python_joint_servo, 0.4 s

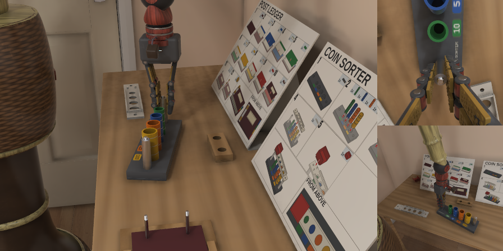R joints 42 26 39 96 1 19 -101, 404 -332 826, 0 0 -100, -85 53 0, 16. Torso joints 292. Base. Camera -9 -1383 1302, 38 82 -43, 90 -43 -3
arm.servo_j([0.730, 0.459, 0.672, 1.673, 0.013, 0.330, -1.759])
arm.gripper.move(0.016)
torso.move(0.292)
base.move(0.000, 0.000, 0.000)

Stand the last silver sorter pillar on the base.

arm.servo_j([0.730, 0.461, 0.672, 1.672, 0.014, 0.332, -1.760])
arm.gripper.move(0.031)
